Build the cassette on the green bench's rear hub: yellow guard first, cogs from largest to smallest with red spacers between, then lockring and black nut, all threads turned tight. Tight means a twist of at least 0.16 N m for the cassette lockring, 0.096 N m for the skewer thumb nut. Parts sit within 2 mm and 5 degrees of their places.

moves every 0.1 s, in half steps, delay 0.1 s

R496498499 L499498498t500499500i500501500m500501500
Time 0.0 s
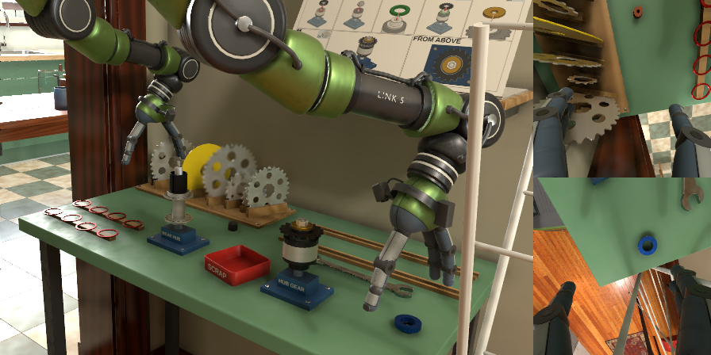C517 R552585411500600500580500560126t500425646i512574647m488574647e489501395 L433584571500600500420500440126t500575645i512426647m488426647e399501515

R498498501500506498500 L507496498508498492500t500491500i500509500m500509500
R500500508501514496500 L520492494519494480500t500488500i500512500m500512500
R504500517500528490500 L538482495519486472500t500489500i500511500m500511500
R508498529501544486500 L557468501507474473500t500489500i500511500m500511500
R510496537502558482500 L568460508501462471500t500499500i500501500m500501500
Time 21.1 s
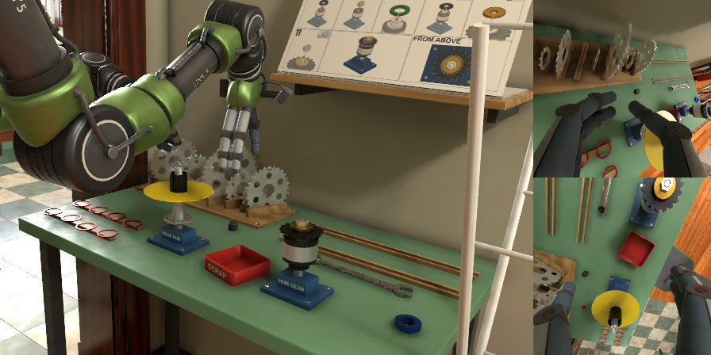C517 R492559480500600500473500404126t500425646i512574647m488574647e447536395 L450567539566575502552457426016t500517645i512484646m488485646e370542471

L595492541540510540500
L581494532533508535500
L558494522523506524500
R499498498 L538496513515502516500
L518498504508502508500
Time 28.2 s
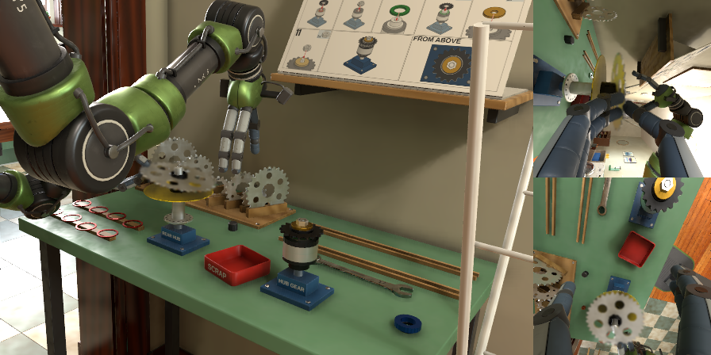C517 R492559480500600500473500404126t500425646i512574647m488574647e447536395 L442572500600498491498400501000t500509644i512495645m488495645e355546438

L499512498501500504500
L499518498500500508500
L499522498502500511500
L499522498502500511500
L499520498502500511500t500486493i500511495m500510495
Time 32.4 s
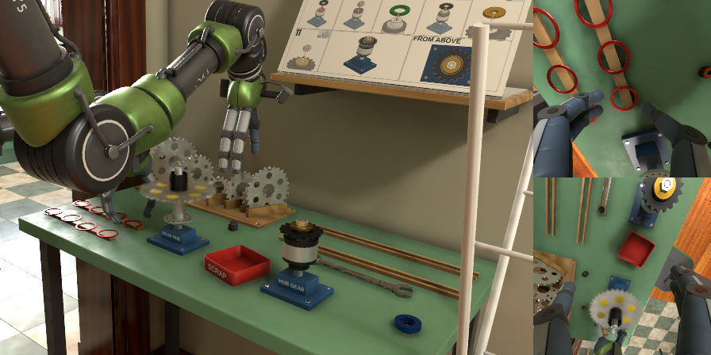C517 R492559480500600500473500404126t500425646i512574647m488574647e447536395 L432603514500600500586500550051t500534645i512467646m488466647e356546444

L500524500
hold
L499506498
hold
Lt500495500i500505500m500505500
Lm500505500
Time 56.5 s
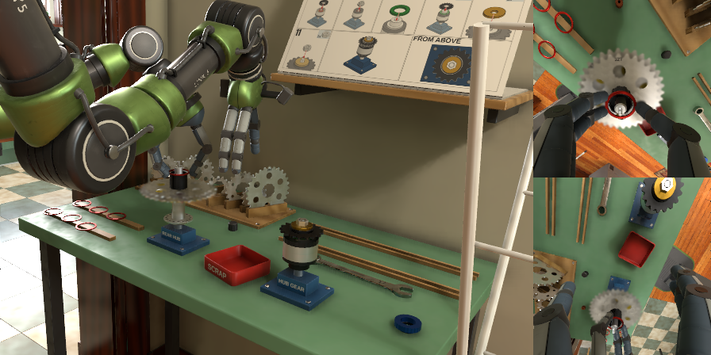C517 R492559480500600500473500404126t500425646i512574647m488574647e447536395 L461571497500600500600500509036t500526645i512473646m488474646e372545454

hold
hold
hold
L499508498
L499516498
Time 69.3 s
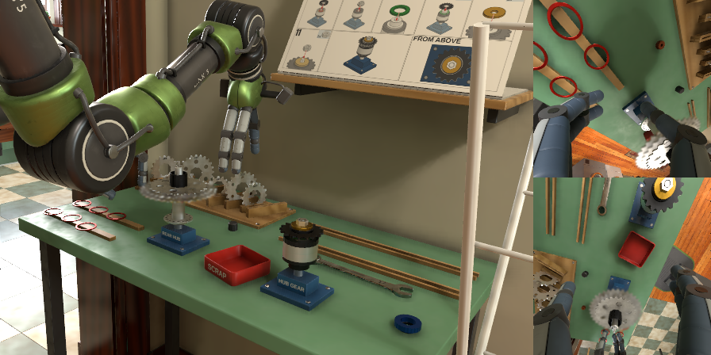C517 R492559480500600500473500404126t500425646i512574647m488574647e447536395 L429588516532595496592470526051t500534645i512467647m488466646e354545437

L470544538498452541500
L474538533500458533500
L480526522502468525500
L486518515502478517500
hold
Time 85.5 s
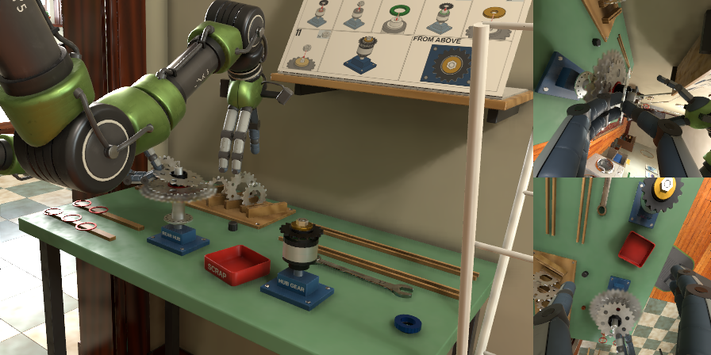C517 R492559480500600500473500404126t500425646i512574647m488574647e447536395 L448572499593535493535407499000t500507644i512494647m488493646e350544430

L500500498503500513500
L500502498502500525500
L501506496502500535500
L502504499503500538500
L502504499504500536500t500483491m500516492
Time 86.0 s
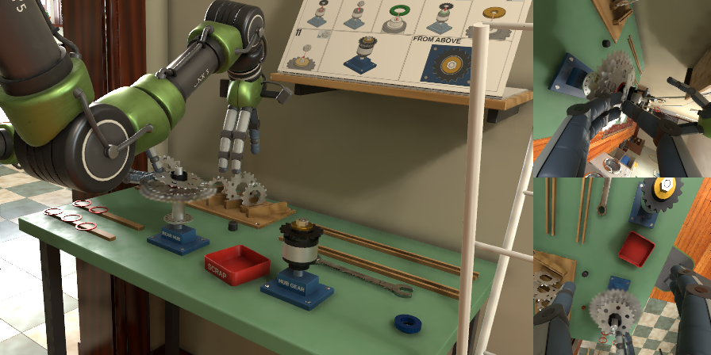C517 R492559480500600500473500404126t500425646i512574647m488574647e447536395 L448573498586550493550413498000t500506644i512494647m488493646e349544429

L500502498504500528500
L500500498502500519500t500487494i500515493m500513494
L502496499502500511500t500496498i500505498m500505498
L504494499t500501500i500499500m500499500
L496494499t500502500i500499499m500498499
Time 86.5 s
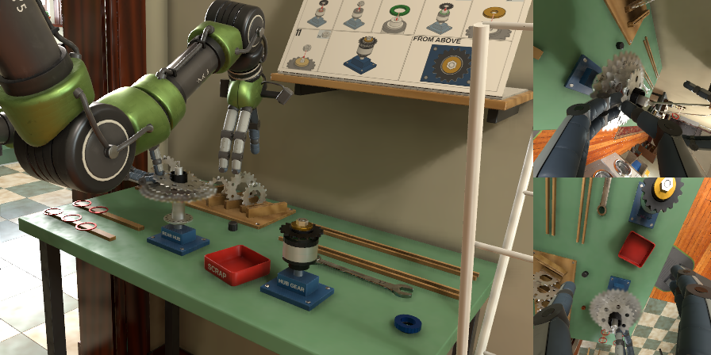C517 R492559480500600500473500404126t500425646i512574647m488574647e447536395 L448574499577563494563423496000t500506644i512493647m488491647e349544429

L486494499t500504500i500498499m500498499
L471494501t500505500i500497499m500497499
L462490503500498500500t500506501i500494500m500497500
L462490512501496506500t500513501i500487500m500489500
L466494521501492515500t500520501i500481500m500481500
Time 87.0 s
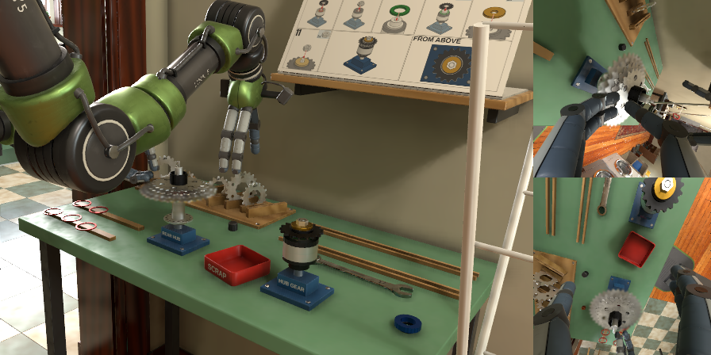C517 R492559480500600500473500404126t500425646i512574647m488574647e447536395 L444573499577564494564423497009t500513644i512487647m488487646e349543428

L460500540499484529500t500519501i500481500m500481501
L446506555498474543500
L433516556494466552500i500494500m500494500
L427530548491462555500
L426548527486460556500
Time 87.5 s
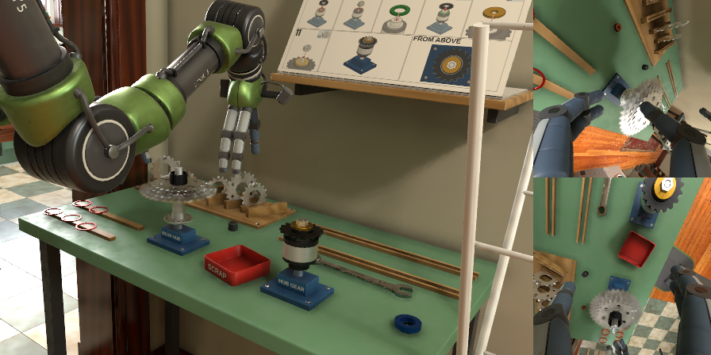C517 R492559480500600500473500404126t500425646i512574647m488574647e447536395 L433575509557582503581443510050t500534646i512467647m488467647e350543427

L426564509483462555500
L430576493483462555500
L431580486485462556500
L440574484488464551500
L448564485492470541500
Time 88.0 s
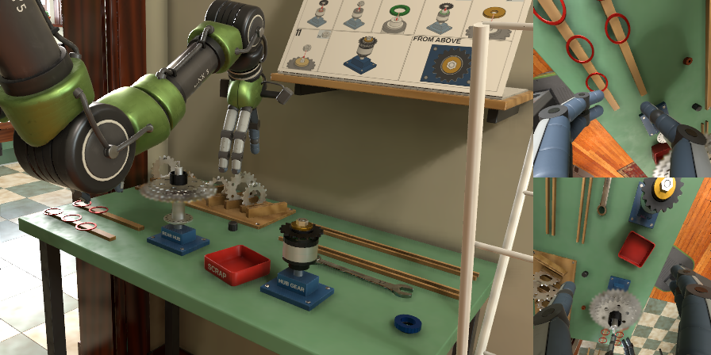C517 R492559480500600500473500404126t500425646i512574647m488574647e447536395 L418588510523597503590478537050t500534646i512467647m488467647e348543426

L464546489495478530500
L475530492497486520500
L487514495499492512500
hold
L497500497
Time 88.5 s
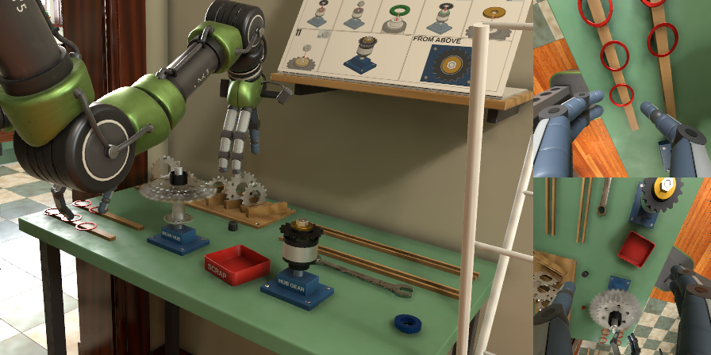C517 R492559480500600500473500404126t500425646i512574647m488574647e447536395 L410599508500600500585500552050t500534646i512467647m488467647e346543427

hold
hold
L499512498500494500500
L499524498500488500500
L499534498500486500500
L499534498500488498500
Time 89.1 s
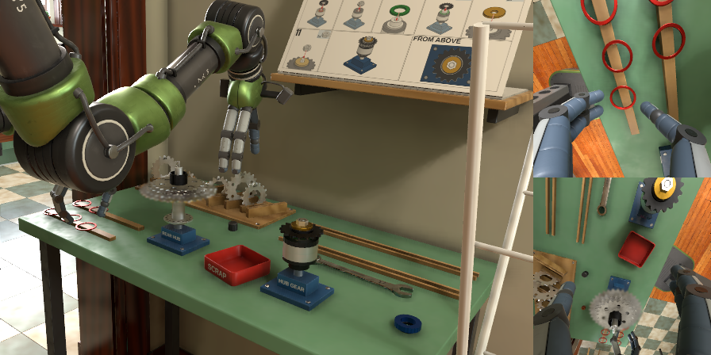C517 R492559480500600500473500404126t500425646i512574647m488574647e447536395 L409601508500600500583500556050t500534646i512467647m488467647e346543427

L499530498500492498500
L499524498
hold
hold
hold
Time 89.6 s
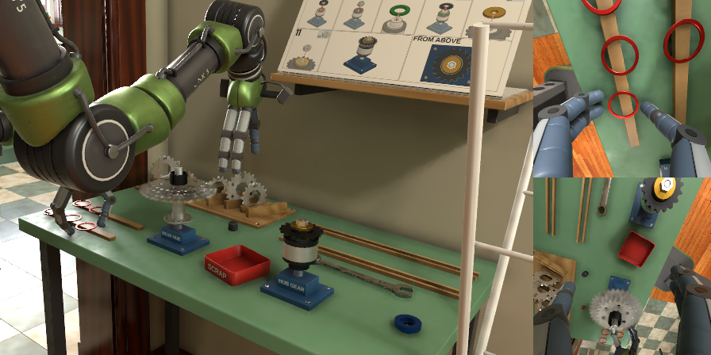C517 R492559480500600500473500404126t500425646i512574647m488574647e447536395 L409606508500600500580500560050t500534646i512467647m488467647e346543427

Lt500496500i500504500m500504500
Lt500495500i500505500m500505500
Lt500495500
Lt500495500i500505500m500505500
Lt500495500i500505500m500505500
Lt500495500i500505500m500505500
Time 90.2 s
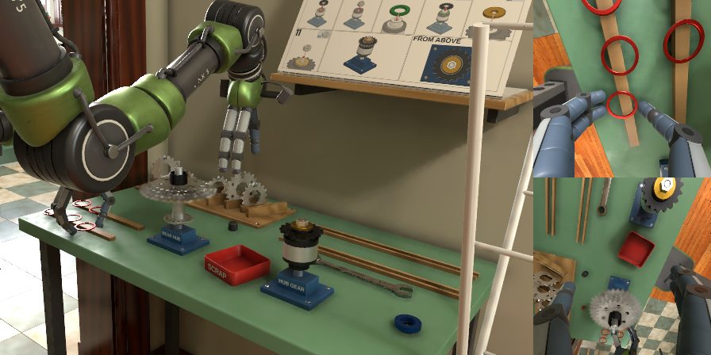C517 R492559480500600500473500404126t500425646i512574647m488574647e447536395 L409606508500600500580500560042t500529646i512470647m488472647e346543427

Lt500499500i500505500m500501500
Li500505500
Lt500496499i500502500m500503500
Lt500492498i500504499m500505499
Lm500506499
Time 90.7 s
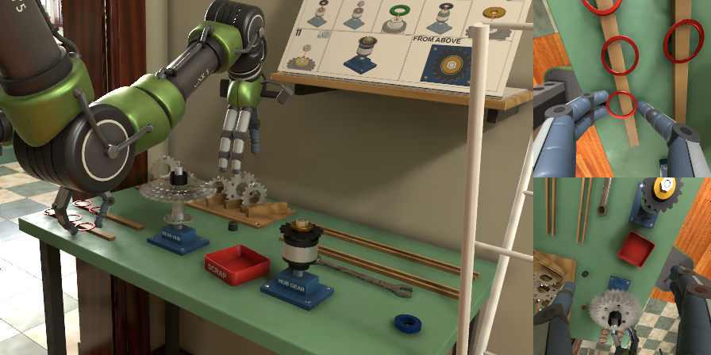C517 R492559480500600500473500404126t500425646i512574647m488574647e447536395 L409606508500600500580500560037t500527646i512473647m488473647e345543427

L500490498t500492498i500505499
L500476498t500493498
L507454498502504499500
L516436494502506499500
L533418489503514497500
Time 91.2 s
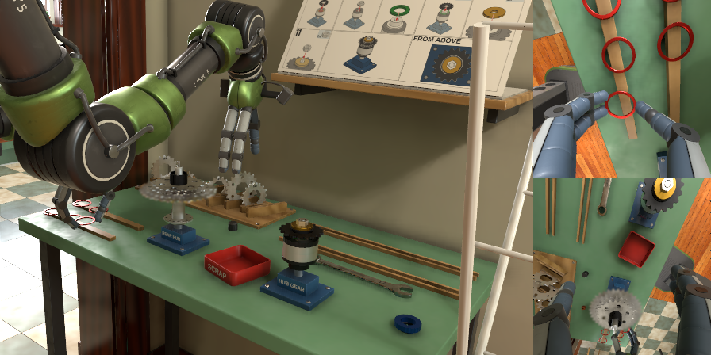C517 R492559481500600500473500404126t500425646i512574647m488574647e447536395 L410602508501600500581499559036t500526645i512473647m488473647e345543427

L551404485505520495500
L564394482508526494500
L570390482508526492500
L573390480506528491500
L577392479506528491500
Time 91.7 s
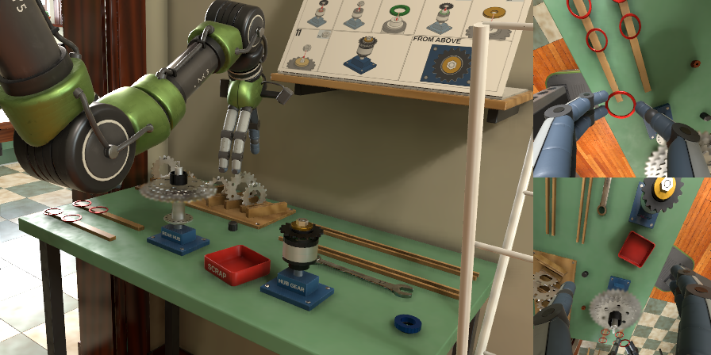C517 R492559480500600500473500404126t500425646i512574647m488574647e447536395 L422581505505600505589493545036t500526645i512473647m488473647e346544432

L586404477505530495500
L599418474502532499500
L611442473499534504500
L618462473494534509500
L611484473491530512500
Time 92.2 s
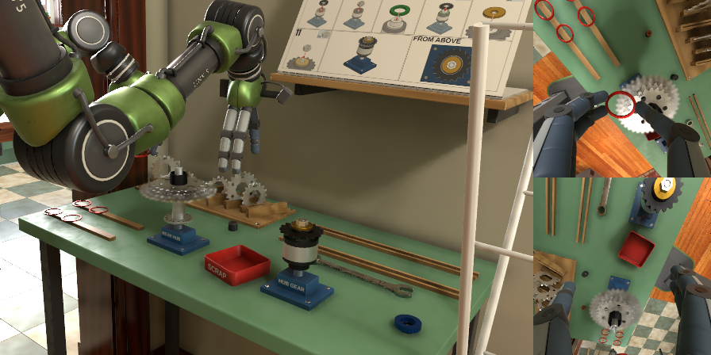C517 R492559480500600500473500404126t500425646i512574647m488574647e447536395 L440564501508599506596491526036t500526645i512473647m488473647e357546445

L596500478491526512500
L564524482494518509500
L533540489497510505500
L512542493
L503532497
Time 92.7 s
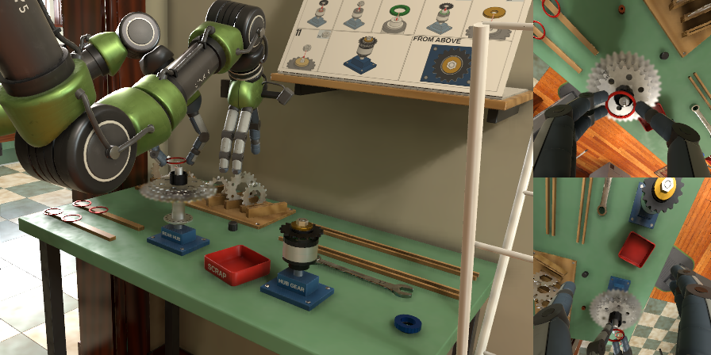C517 R492559480500600500473500404126t500425646i512574647m488574647e447536395 L459565497500600500600500509036t500526645i512473647m488473647e373545455

L500518498
hold
L498502500
Lt500494499m500507498
hold
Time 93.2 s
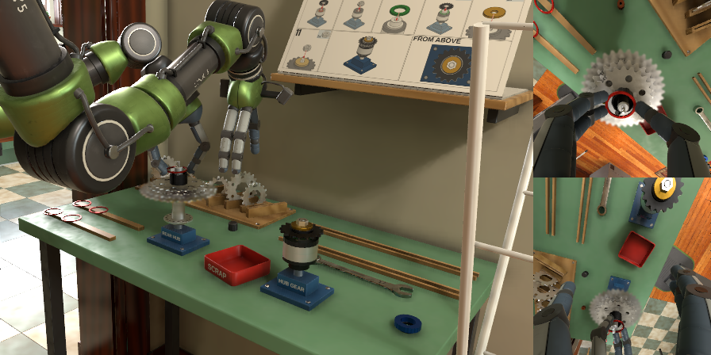C517 R492559480500600500473500404126t500425646i512574647m488574647e447536395 L460570497500600500600500508036t500526645i512473647m488473647e372545455

L499498498
L500500498
L505502497
L507504498
L505506497
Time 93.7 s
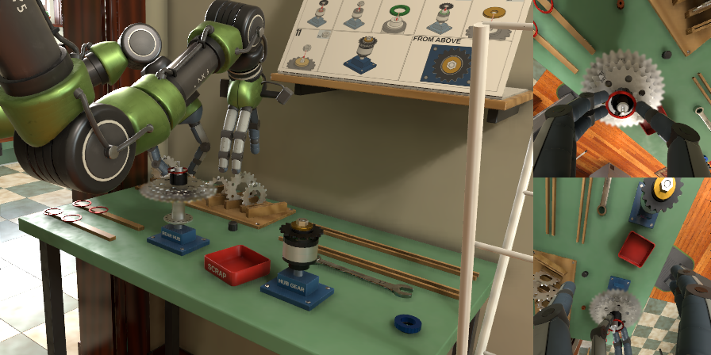C517 R492559480500600500473500404126t500425646i512574647m488574647e447536395 L460570497500600500600500508036t500526645i512473647m488474647e372545455

L502508499
L499508498
L499506498
hold
hold
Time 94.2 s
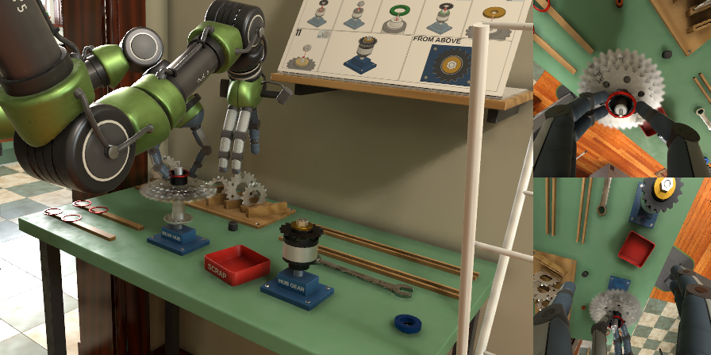C517 R492559480500600500473500404126t500425646i512574647m488574647e447536395 L460572497500600500600500508036t500526645i512473647m488474647e372545454

hold
hold
L499504498
L499508498
L499510498
L500510498t500495499i500504499m500504499
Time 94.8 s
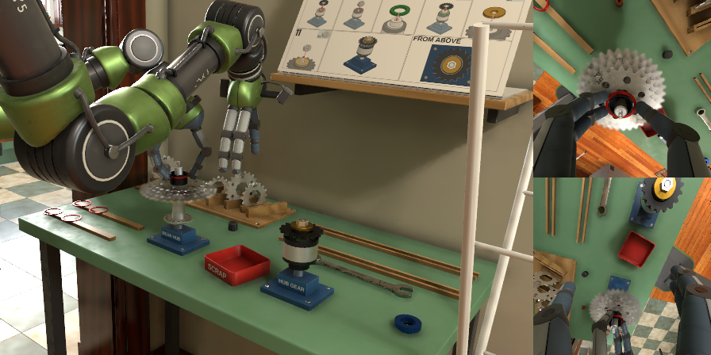C517 R492559480500600500473500404126t500425646i512574647m488574647e447536395 L460573497500600500600500508036t500526645i512473647m488474647e372545454

Lt500498500i500501500m500501500
Lt500501500i500499500m500499500
Lt500502500i500498500m500498500
Lt500504500i500497500m500497500
L499498498t500504500i500496500m500496500
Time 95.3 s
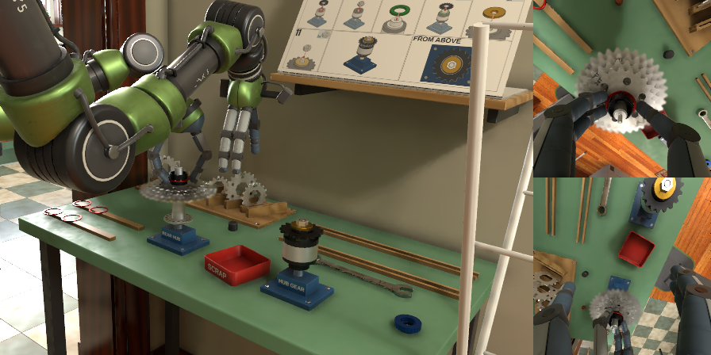C517 R492559480500600500473500404126t500425646i512574647m488574647e447536395 L461574497500600500600500508038t500527646i512472647m488472647e372545454

Lm500497500
Lt500503500
hold
L499486498t500501500
L500472500
L502448507502506500500
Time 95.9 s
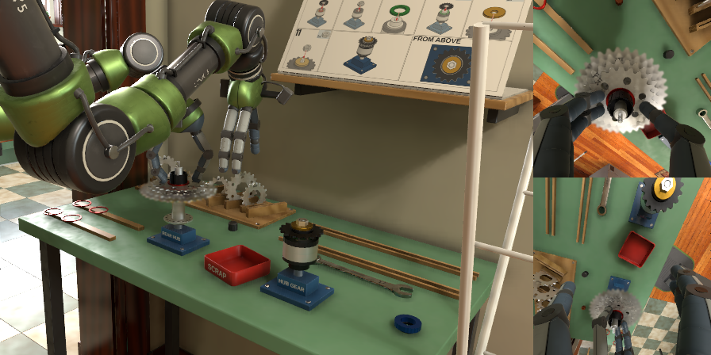C517 R492559480500600500473500404126t500425646i512574647m488574647e447536395 L460574497500600500600500508047t500533646i512468647m488469647e372545454

L508436518506514501500t500495500i500505500m500505500
L517454539512532503500t500488500i500512500m500512500
L526486562518548502500t500488500i500512500m500512500
L531514577523558499500m500508500
L535526585523562497500t500496499i500504499m500504499
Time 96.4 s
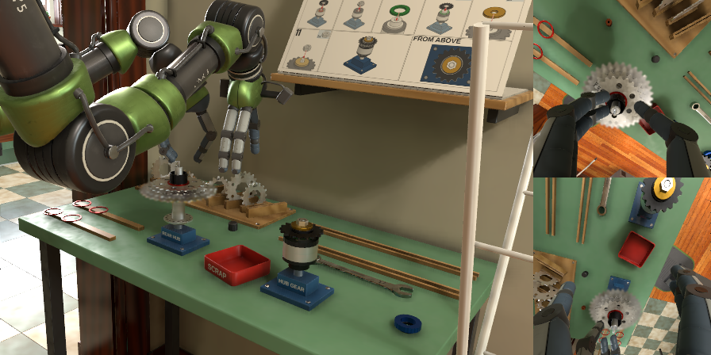C517 R492559480500600500473500404126t500425646i512574647m488574647e447536395 L463565503500600506600501492029t500523646i512477647m488478647e379543459

L535530586524562493500t500496500i500504500m500504500
L536532589525562492500t500497499i500502499m500502499
L536532591524562487500t500495498i500504499m500504499
L537534593523562483500t500499500i500501500m500501500
L537534595521560480500t500497500i500503500m500503500
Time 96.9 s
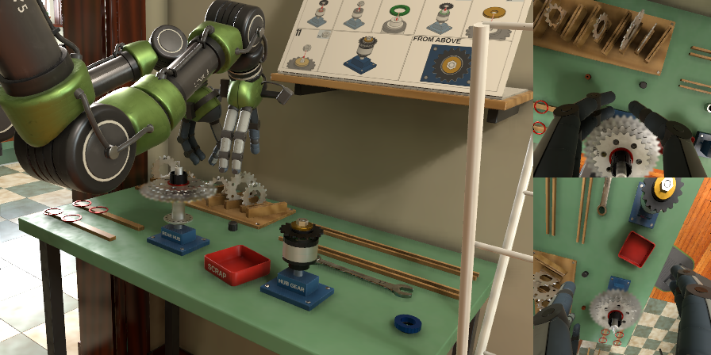C517 R492559480500600500473500404126t500425646i512574647m488574647e447536395 L471572523510597521586502449017t500517645i512483646m488483646e385540468

L537534593520556478500t500496499i500504499m500503499
L531528584516548477500t500501500i500501500m500501500
L526522570513538480500t500503501i500499501m500499501
L517514549510528486500i500498501m500498501
L511510529506518491500
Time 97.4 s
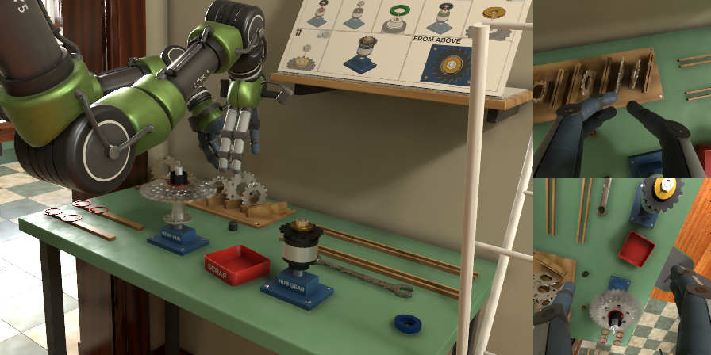C517 R492559481500600500473500404126t500425646i512574647m488574647e447536395 L479579543533591525560500420013t500516645i512485646m488485646e390535480

L505504514503510495500
L503500505
hold
hold
hold
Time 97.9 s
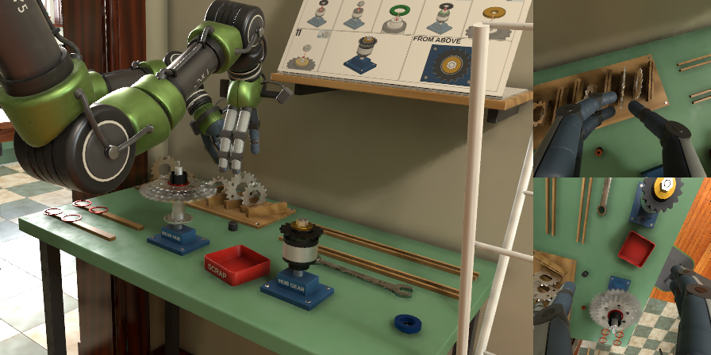C517 R492559480500600500473500404126t500425646i512574647m488574647e447536395 L481580547539589524553500415016t500517645i512484647m488484647e392533483

L504508499
L510518502
L513526505
L515530508
L513528507502500499500
L509522504t500496500i500504500m500504500
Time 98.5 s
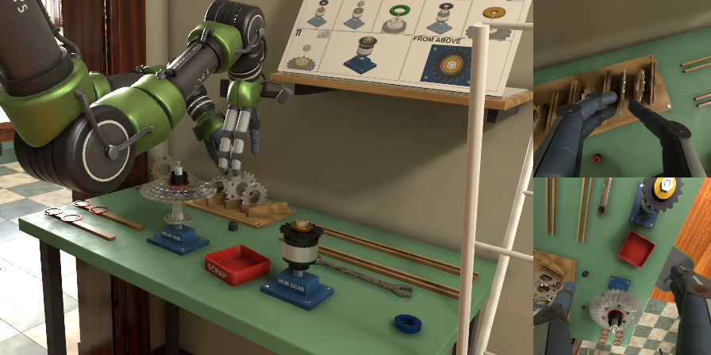C517 R492559480500600500473500404126t500425646i512574647m488574647e447536395 L483584548539589524553500415016t500517645i512484647m488484647e394531485

L506512501t500495500i500505500m500505500
L502504499t500495500i500505500m500505500
Lt500495500i500505500m500505500
Lt500495500i500505500m500505500
Lt500495500i500505500m500505500
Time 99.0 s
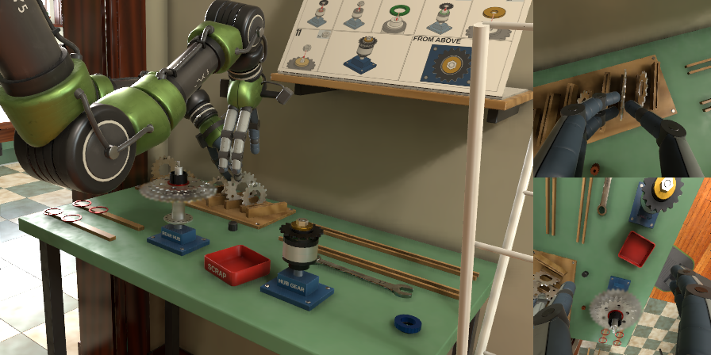C517 R492559480500600500473500404126t500425646i512574647m488574647e447536395 L484588549540588525553500415005t500512645i512489647m488489647e395530486

L499496498t500495500i500505500m500505500
L499486498t500493496i500506497m500506497
L499470496t500485492i500512494m500512494
L499448496499498496500t500480487i500516491m500516491
L494428490496496491500
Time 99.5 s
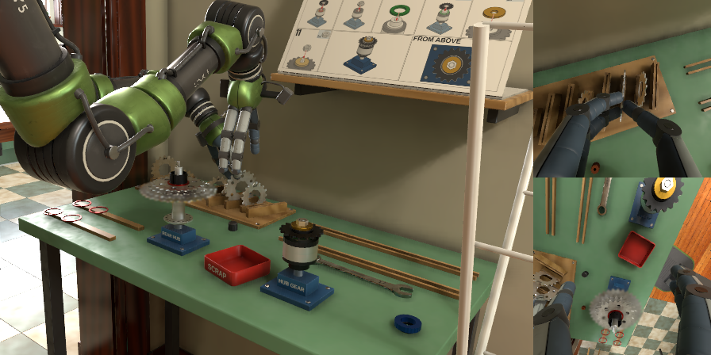C517 R492559481500600500473500404126t500425646i512574647m488574647e447536395 L484587549540588525553500415000t500508645i512493647m488493647e395530486

L484412480492492475500t500480489i500516492m500516492
L473404465485486459500t500481490
L461404449478482447500
L451410437470482444500
L441430422462484446500
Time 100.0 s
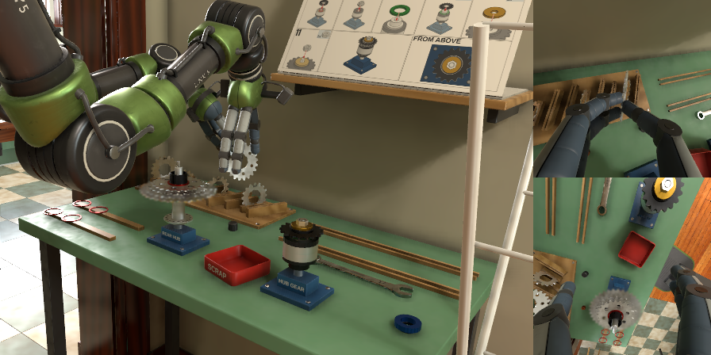C517 R492559481500600500473500404126t500425646i512574647m488574647e447536395 L481568544555580522557483420000t500506644i512493646m488494646e386537479

L433454410454484450500
L431476403449486457500
L429488401444488460500
L431496401441488463500
L431500403438488467500
